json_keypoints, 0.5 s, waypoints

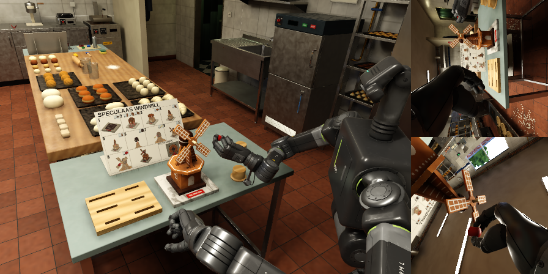R 496 -139 268, 63 -71 31, 68 70 21, 15, tips 15 30 125, 24 62 125, 7 59 125, -10 43 56, -22 42 51. L 516 361 235, 73 -3 -68, -5 99 -9, 23, tips 15 -28 124, 24 -65 125, 6 -66 126, -10 -40 66, -21 -39 59. Base. Camera 336 836 812, 19 -86 -48, -97 -24 4
{"right": {"points": [419.6, -53.5, 230.2, 483.5, -151.0, 264.0, 507.6, -126.2, 271.3], "thumb": [15.4, 29.9, 124.6], "index": [23.7, 61.5, 125.4], "middle": [6.5, 59.0, 125.2], "ring": [-10.1, 42.5, 56.0], "little": [-21.9, 41.8, 51.3]}, "left": {"points": [428.2, 364.3, 316.5, 514.8, 382.5, 232.7, 516.9, 340.0, 236.5], "thumb": [15.3, -27.9, 124.4], "index": [23.6, -65.4, 125.2], "middle": [5.9, -65.8, 125.7], "ring": [-10.2, -40.2, 66.1], "little": [-21.1, -39.4, 59.4]}, "base": [0.0, 0.0, 0.000]}

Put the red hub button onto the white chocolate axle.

{"right": {"points": [487.8, 21.6, 202.2, 544.0, -65.3, 263.9, 558.2, -51.2, 267.5], "thumb": [17.0, 41.1, 121.7], "index": [22.6, 55.5, 124.4], "middle": [5.5, 55.2, 124.3], "ring": [-10.6, 42.1, 56.2], "little": [-21.4, 41.2, 51.9]}, "left": {"points": [428.8, 364.5, 316.6, 515.4, 382.7, 232.7, 517.5, 340.2, 236.5], "thumb": [15.2, -28.0, 124.4], "middle": [5.8, -65.9, 125.7], "ring": [-10.3, -40.0, 66.0], "little": [-21.5, -39.5, 58.7]}, "base": [-0.1, 0.0, 0.000]}
